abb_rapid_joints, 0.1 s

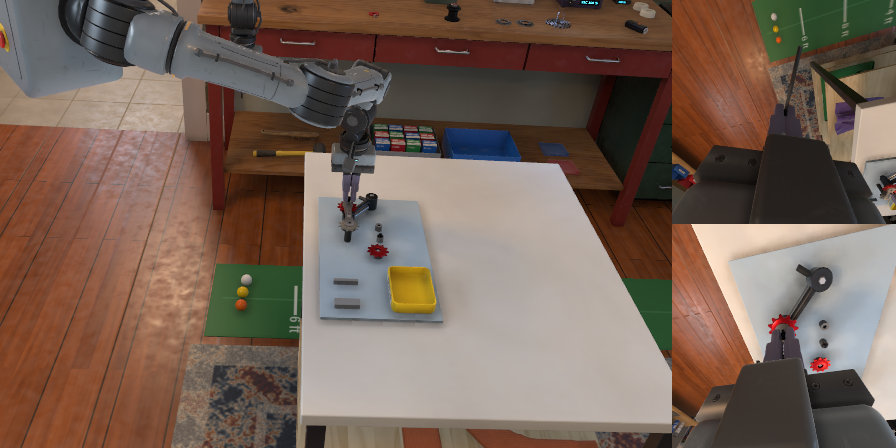R joints 69 40 -90 75 -73 -12 70, 526 -284 89, 0 0 -100, 81 -58 0, 7. L joints 74 31 -88 67 -78 -10 152, 568 246 129, 0 0 -100, 47 -88 0, 3. Torso joints 524. Base. Camera -372 -1293 984, 53 61 -59, 79 -61 7
T_ROB_R: MoveAbsJ [69.3,39.7,-89.6,75.4,-73.2,-11.9,69.7], vmax, fine, tool0;
T_ROB_R: g_MoveTo 6.7;
T_ROB_L: MoveAbsJ [73.9,31.4,-88.2,66.8,-78.3,-9.9,152.4], vmax, fine, tool0;
T_ROB_L: g_MoveTo 3.3;
Set_torso [524.1];
Set_base [0.0,0.0,0.0];

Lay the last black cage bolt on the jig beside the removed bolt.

T_ROB_R: MoveAbsJ [71.6,40.0,-90.9,71.4,-73.2,-9.1,66.0], vmax, fine, tool0;
T_ROB_R: g_MoveTo 0.0;
T_ROB_L: g_MoveTo 0.0;
Set_base [-0.1,-0.1,0.0];
